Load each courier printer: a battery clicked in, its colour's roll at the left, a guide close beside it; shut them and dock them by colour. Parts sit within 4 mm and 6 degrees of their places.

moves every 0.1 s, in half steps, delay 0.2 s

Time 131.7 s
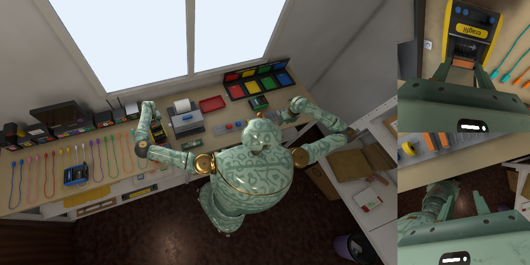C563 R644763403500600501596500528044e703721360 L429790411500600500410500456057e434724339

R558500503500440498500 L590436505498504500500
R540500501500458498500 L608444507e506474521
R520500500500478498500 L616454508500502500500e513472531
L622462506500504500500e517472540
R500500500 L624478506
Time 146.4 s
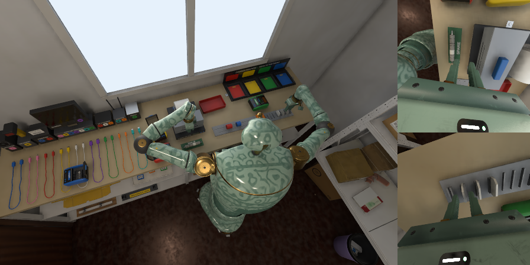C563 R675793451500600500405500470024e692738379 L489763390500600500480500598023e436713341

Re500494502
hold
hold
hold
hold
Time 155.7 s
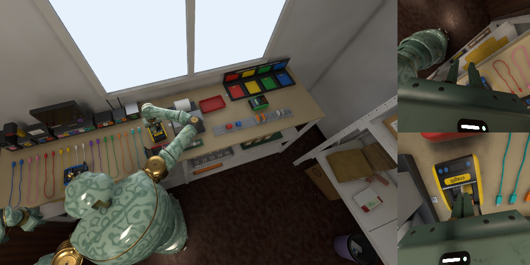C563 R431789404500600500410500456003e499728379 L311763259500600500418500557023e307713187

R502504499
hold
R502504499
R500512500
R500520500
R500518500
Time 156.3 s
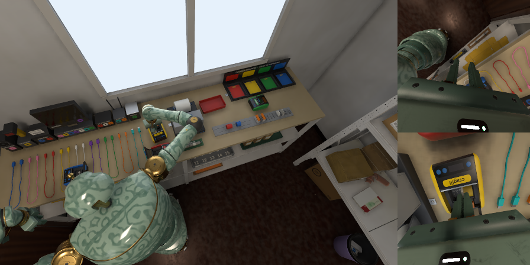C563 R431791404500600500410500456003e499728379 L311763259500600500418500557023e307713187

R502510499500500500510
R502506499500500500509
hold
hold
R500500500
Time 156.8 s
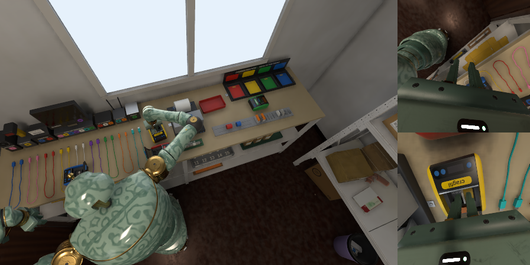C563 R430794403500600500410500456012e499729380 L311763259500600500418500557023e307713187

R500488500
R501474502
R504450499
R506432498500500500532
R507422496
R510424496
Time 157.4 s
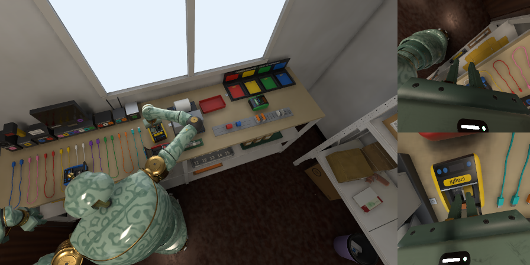C563 R431789404500600500410500456012e499728379 L311763259500600500418500557023e307713187

R510444499
R507468499
R503486500
hold
hold
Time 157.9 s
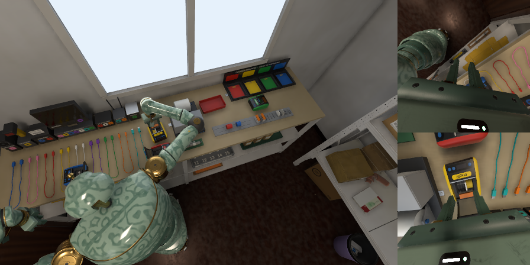C563 R433773403500600500410500456044e501726378 L311763259500600500418500557023e307713187

hold
hold
R490498519
R479496542
R464496571
R453496592e435492541
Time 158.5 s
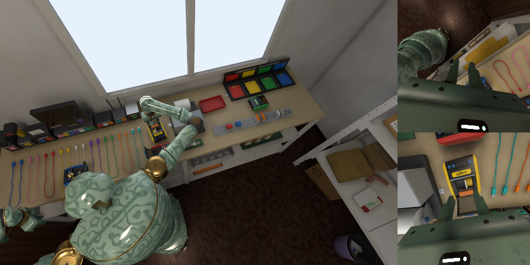C563 R431772406500600500410500456044e500726379 L311763259500600500418500557023e307713187

R454500588
R464504574
R481526543501500502500
R495542512
R510538481
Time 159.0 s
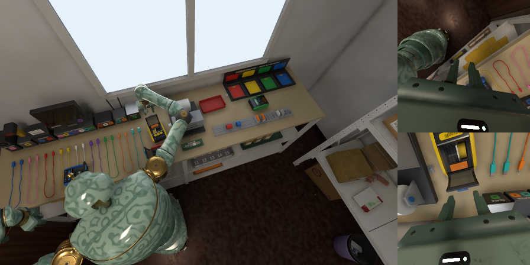C563 R421772426501600499410500456044e483725388 L311763259500600500418500557023e307713187

R523522456
R530506440
R533502431
R535514430
R533528434
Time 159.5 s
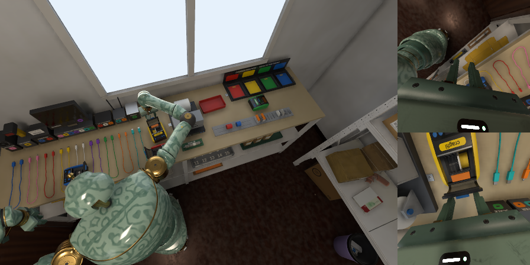C563 R425779417500600500410500456044e489727385 L311763259500600500418500557023e307713187

R526538445
R520544456
R515542471
R508534485
R503526495
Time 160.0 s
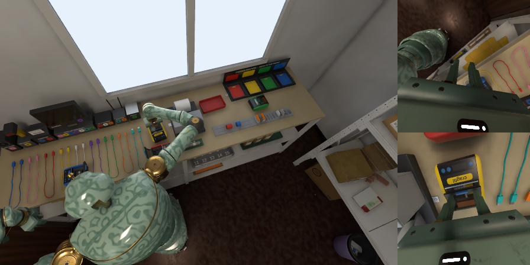C563 R432788403500600500410500456044e500728378 L311763259500600500418500557023e307713187

R502528496
hold
hold
R502514496497500500540 L485498486500508500500
R502496496497500500540 L469498471500516500500
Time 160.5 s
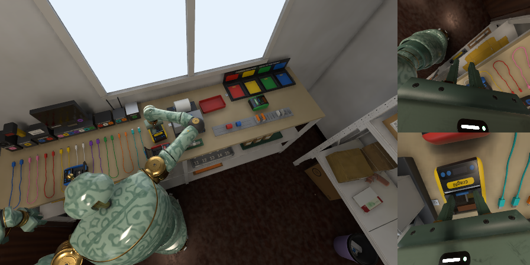C563 R433790402500600501410500456044e501728378 L311763259500600500418500557023e307713187

R495466491497498500540 L464498462500518500500
R483438486498494501530 L467498462500518500500
R455442470500484500500 L479498476498512501500
R427462452500474500500 L492500491498504501500
R405476442500468500500
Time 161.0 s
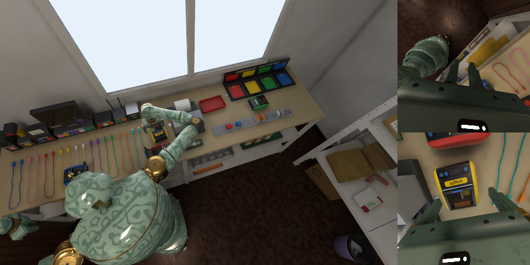C563 R430782400500600500412500453110e501727378 L303763251500600501426500567023e310717180

R395480435500466500500e403492550
R391482430500464500500
R393482429498464501500
R392484427498462501500
R391482430498462501500
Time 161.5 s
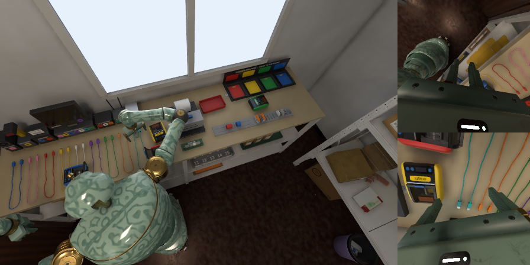C563 R403776383501600501430501428110e479726390 L303763251500600500426500568023e311717180

R391482430498464501500
R391482430500464503500
R390482429500464503500
R391482430498464501500
R391482430498464501500
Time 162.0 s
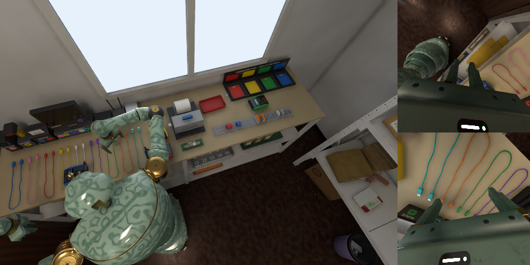C563 R374771364500600500459500409110e444724393 L303763251500600500426500568023e311717180

R391484430500464503500
R389490430500462503500
R389494430500462503500
R389498430500464503500
R393504432500464503500
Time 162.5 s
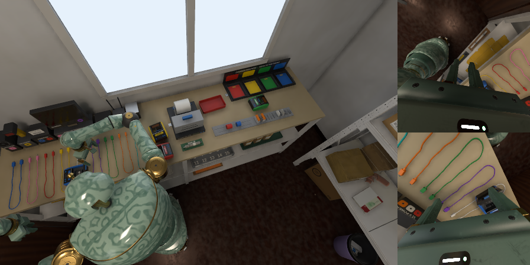C563 R345768344501600500492500400110e411722381 L303763251500600500426500568023e311717180

R404524438500468503500
R417546450500472503500
R436570463500480503500
R452584473500486503500
R470568484500490503500
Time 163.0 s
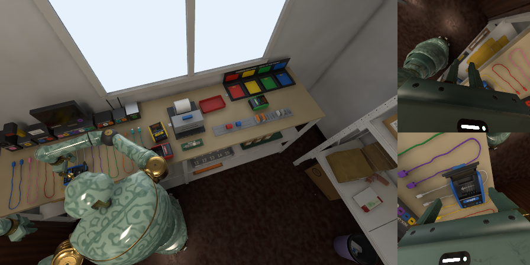C563 R320774328501600500522500402110e387728358 L303763251500600500426500568023e311717180

R482542492500494503500
R492520499
hold
hold
hold
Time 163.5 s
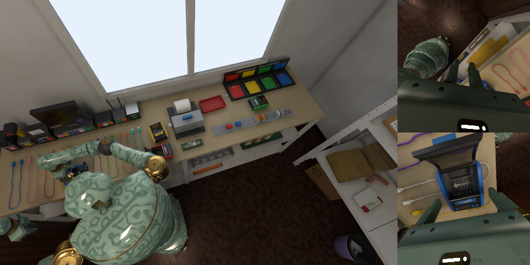C563 R314787324500600500528500404110e382738347 L303763251500600500426500568023e311717180

hold
R498516501
R497532500
R497540500
R500538500
R503536500
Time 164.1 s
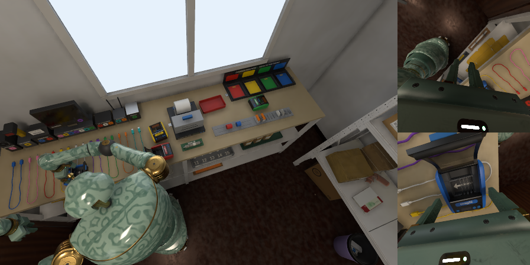C563 R313790324500600500528500404110e383740347 L303763251500600500426500568023e311717180

R502530499
R500520500e500504497
R500510500
hold
hold
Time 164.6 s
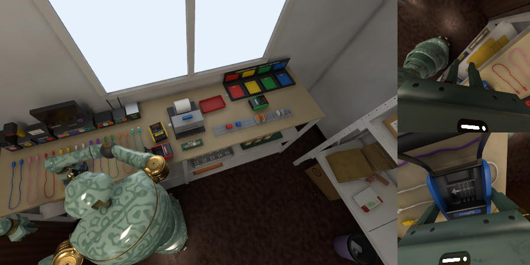C563 R313799324500600500528500404110e383744346 L303763251500600500426500568023e311717180

hold
R500498500500500500488
hold
hold
hold
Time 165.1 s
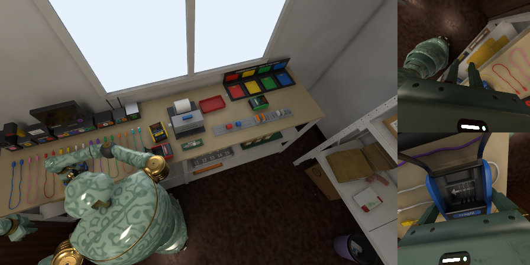C563 R313799324500600500528500404108e383744346 L303763251500600500426500568023e311717180

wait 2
R502482499
R502462499
R500432500
R503408500
R508398506500502500500
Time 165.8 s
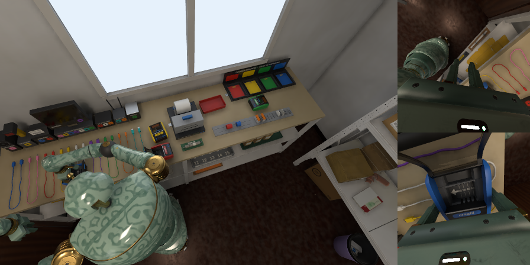C563 R313796324500600500528500404107e383742346 L303763251500600500426500568023e311717180

R517406514500504500500
R543432534500510500500
R569458554500516500500
R590476573500520497500
R601482579500522497500e582480601
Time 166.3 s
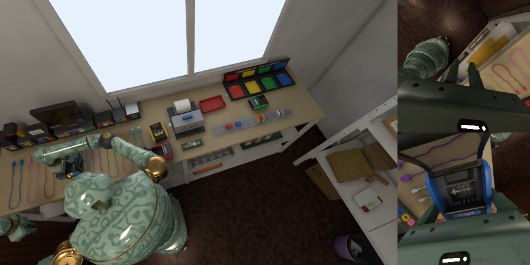C563 R319773329499600500522500403107e385730354 L302763251500600500426500568023e311717180

R605486581500524497500e593480594
R604486579499524498500e599482583
R605486581499524498500
R605486581500524497500
R602484581500524497500
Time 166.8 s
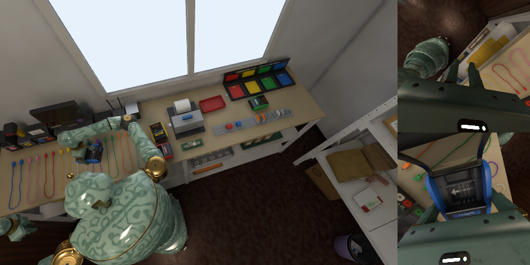C563 R345769350499600500502500400107e408726379 L303763251500600500426500568023e311718179

R604484579500524497500
R604486579500524500500
R603486582500524500500
R602486581500524497500
R602484581500524497500
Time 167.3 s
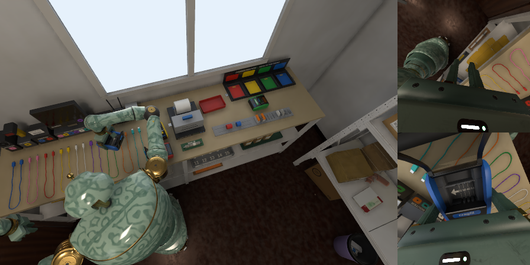C563 R372766372499600500480500402107e439724393 L303763251500600500426500568023e311718179

R602486581502524499500
R602486581500524500500
R602486581500524500500
R603484582502524499500
R602484581502524499500
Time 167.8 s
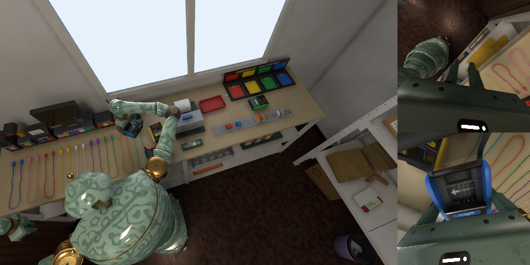C563 R399762394499600500459499409107e468723393 L303763251500600500426500568023e311718180

R602486578500524500500
R601488579500524500500
R595490576502522499500
R575494559500518497500
R554500541502512499500
